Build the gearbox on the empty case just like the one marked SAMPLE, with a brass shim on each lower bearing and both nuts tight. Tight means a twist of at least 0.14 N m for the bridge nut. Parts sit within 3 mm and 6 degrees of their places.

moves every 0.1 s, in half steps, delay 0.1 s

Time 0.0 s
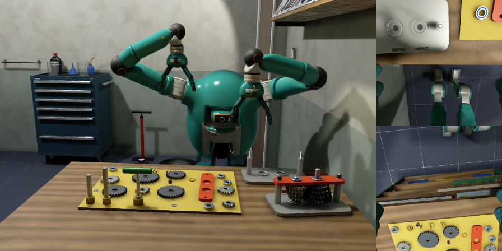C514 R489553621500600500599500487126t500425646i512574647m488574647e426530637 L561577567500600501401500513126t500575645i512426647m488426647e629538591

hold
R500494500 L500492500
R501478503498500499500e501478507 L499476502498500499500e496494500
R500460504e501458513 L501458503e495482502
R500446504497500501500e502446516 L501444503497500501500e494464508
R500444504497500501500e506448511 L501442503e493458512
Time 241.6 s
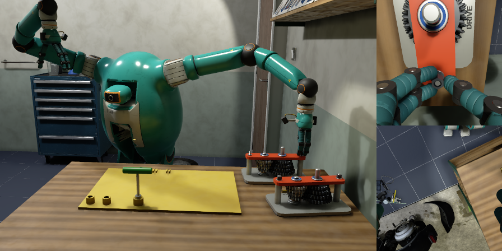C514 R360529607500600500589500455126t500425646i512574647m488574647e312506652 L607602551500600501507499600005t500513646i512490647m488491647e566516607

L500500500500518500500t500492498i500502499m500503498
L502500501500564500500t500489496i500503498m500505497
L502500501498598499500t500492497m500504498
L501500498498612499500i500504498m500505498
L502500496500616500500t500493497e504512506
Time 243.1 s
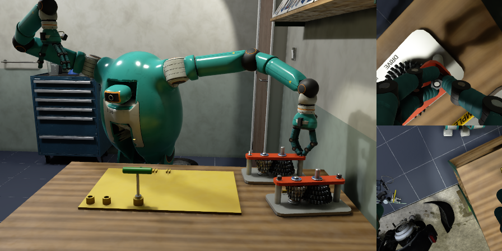C514 R360529607500600500589500455126t500425646i512574647m488574647e312506652 L608602550500600500558500418001t500511646i512492646m488493646e568522609

L497498501498618499500
L497500501498616499500e503514508
L499500502500618500500
L499498502500618500500
L499500502500616500500e502510505
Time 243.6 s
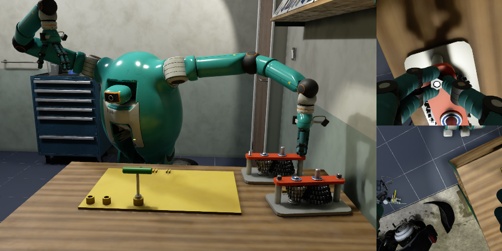C514 R360530607500600500589500455126t500425646i512574647m488574647e312506652 L607602550499600500454499411001t500511645i512492646m488493646e568525611

L499500502500618500500
L501500503500618500500e500510506
L501500503500616500500
L501500503500618500500e501510507
L501500503500618500500
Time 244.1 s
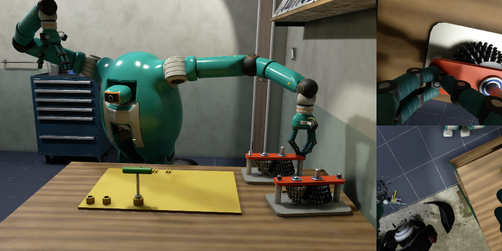C514 R360530607500600501589500455126t500425646i512574647m488574647e312506652 L607602551499600501400499500001t500511646i512492646m488493646e569527612

L501500503500602500500t500496498i500502499m500503499
L502500501500578500500t500501500i500499500m500499500e499506502
L502500501500548500500t500502500i500498500m500498500
L502500501500522500500t500503500i500497500m500497500
Lt500503500i500496500m500496500
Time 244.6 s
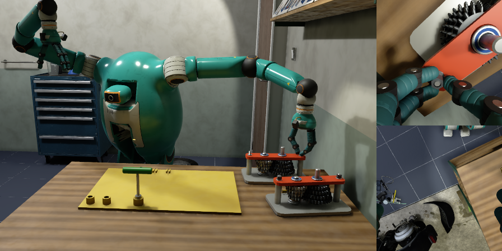C514 R360530607500600501589500455126t500425646i512574647m488574647e312506652 L607602551500600501432500573004t500513646i512491646m488492646e569529613

L500500500t500506500i500493500m500492500
Lt500504500i500493500
Li500496500
L500500500500492500500
L500500500500470500500
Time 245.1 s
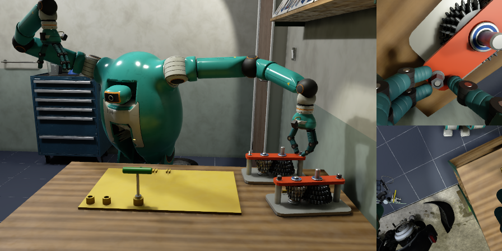C514 R360529607500600500589500455126t500425646i512574647m488574647e312506652 L607602551500600501433500575017t500518646i512483646m488484646e569529613

L498500499500444500500
L498500499500414500500e500498500
L498498499500392500500
L499498497500384500500e499496497
L499500497500384500500
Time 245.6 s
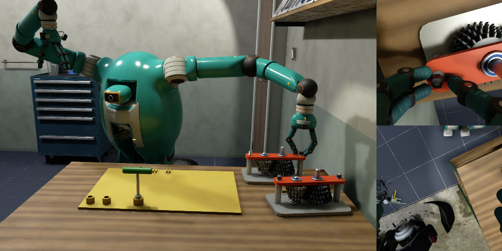C514 R360529607500600500589500455126t500425646i512574647m488574647e312506652 L607602551500600501403500522018t500518646i512483646m488483646e569528613

L502500496500382500500
L501500498500382500500e500492496
L501500498500382500500
L501500498500384500500
L503500499500382500500e497492497
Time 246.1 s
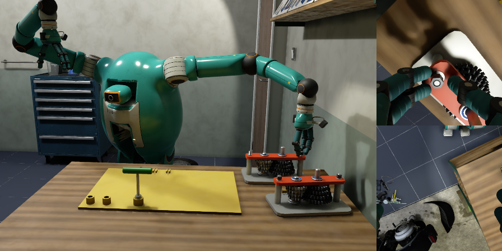C514 R360529607500600500589500455126t500425646i512574647m488574647e312506652 L607602550499600500435500424018t500518646i512483646m488483646e568525611

L503500499500382500500
L502500501500382500500e498492499
L502498501500382500500
L502500501500382500500e499490497
L502500501500382500500
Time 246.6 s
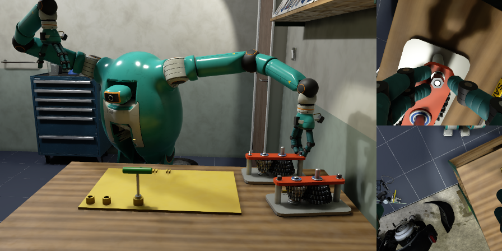C514 R360529607500600500589500455126t500425646i512574647m488574647e312506652 L607602550500600499539500408018t500518646i512483646m488483646e568523610

L500500500500384500500
L499500502500384500500e498490495
L499500502500384500500
L501500503500382500500e498492495
L499500502500382500500
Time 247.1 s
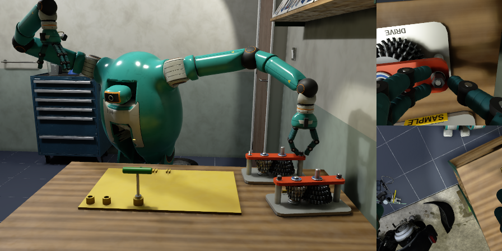C514 R360530607500600501589500455126t500425646i512574647m488574647e312506652 L607602551501600499600499491018t500518646i512483646m488483646e567519609

L499500502500382500500t500494499i500504500m500504500
L500500500500382500500e497490492
L498500499499382502500t500495500i500504500m500504500
L497500501499382502500t500501500i500504500m500504500
L497500501500390500500t500501500i500504500m500504500e496492494
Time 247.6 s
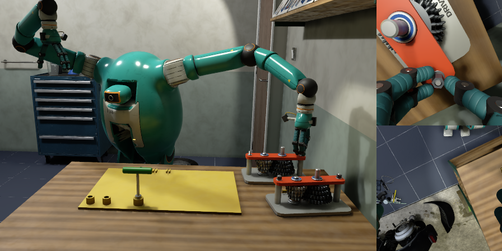C514 R360529607500600500589500455126t500425646i512574647m488574647e312506652 L607602551501600500553500585010t500514646i512487646m488487646e566516607

L498500499500412500500i500504500m500504500
L498500499499446502500i500504500m500505500
L500500500499498502500i500504500m500505500e497492492
L502500501500546500500i500504500m500499500e500496496
L502500501500586500500t500498499i500500499m500502499
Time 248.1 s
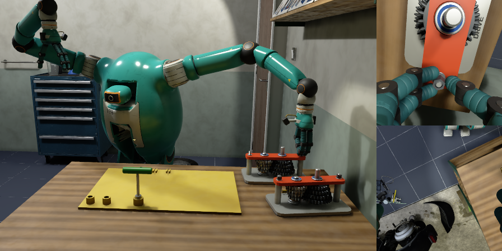C514 R360529607500600500589500455126t500425646i512574647m488574647e312506652 L607602551500600500495500600006t500515646i512492646m488491647e565514605

L502500501500608500500t500495498i500502499m500504498
L502500501500616500500t500491497i500504498m500507497e503512508
L503500499500618500500i500506497m500507497
L501500498500618500500m500506498
L501498498500618500500i500506497e505512509
